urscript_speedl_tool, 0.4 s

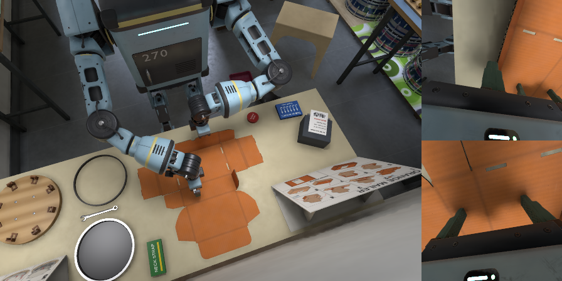R -80 1018 267, 0 100 0, -30 0 95, 110. L -47 954 461, 0 100 0, 30 0 -95, 0. Base. Camera 1873, -1 91 41, 100 1 0

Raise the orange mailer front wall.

speedl(in_tool([0.000, 0.000, 0.000, 0.00, 0.00, 0.00]), a=5) # right
rq_move(0) # right
speedl(in_tool([0.002, 0.095, 0.036, -0.35, 0.00, -0.01]), a=5) # left
rq_move(254) # left
set_base([0.000, 0.000, 0.000])
